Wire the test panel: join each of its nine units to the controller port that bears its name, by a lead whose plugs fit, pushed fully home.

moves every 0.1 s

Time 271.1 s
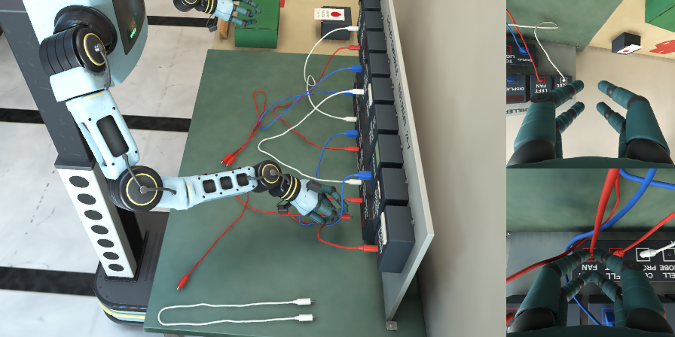C550 R552753429584553493507501600002t518492631i519511631m481506631r481494631e439696404 L499720599589538524474500596018t518518631i519483631m481483631r481517631e430638626

R511507494
R505503497
Rt500505499i500492497m500495498r500505498
Rt500504499i500493498m500496499r500504499
Rm500496498r500504498
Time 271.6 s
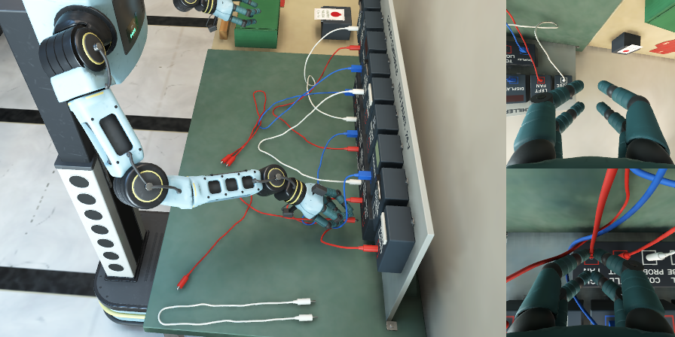C550 R554754428584553493507501600002t518492631i519511632m481507631r481494631e441696406 L499720599589538524474500596018t518518631i519483631m481483631r481517631e430638626

hold
hold
R501499500
R504498500501499499500
R506498500
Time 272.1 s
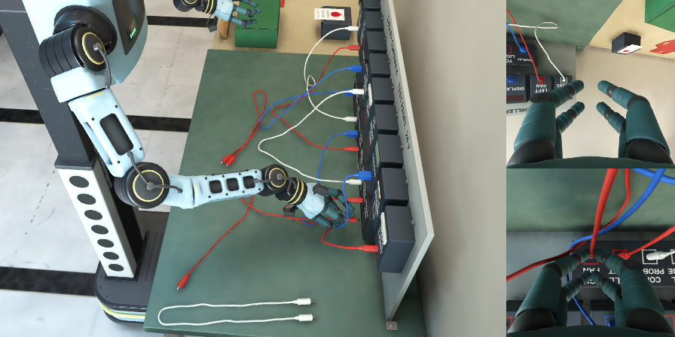C550 R555754428585553494507500600002t518492631i519511632m481507631r481494631e442696406 L499720599589538524474500596018t518518631i519483631m481483631r481517631e430638626

R507498499
R506499499
R505499499
R503499499
hold
